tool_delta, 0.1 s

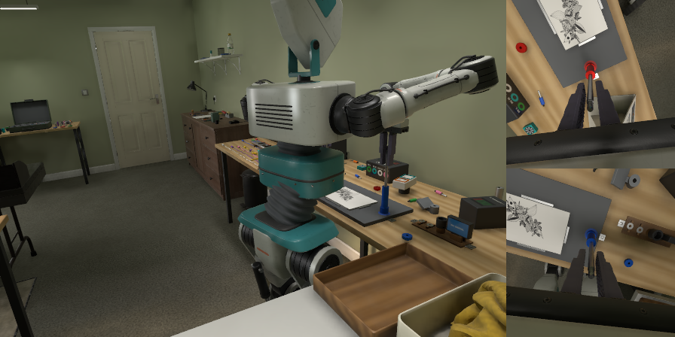R 477 363 1161, 0 100 1, 53 0 -85, 19. L 327 363 1509, 0 100 0, -99 0 -12, 19. Base. Camera 576, -2 29 96, 100 7 0

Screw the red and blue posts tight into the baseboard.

R500500500500500448500 L500500500500499448500 B500500500
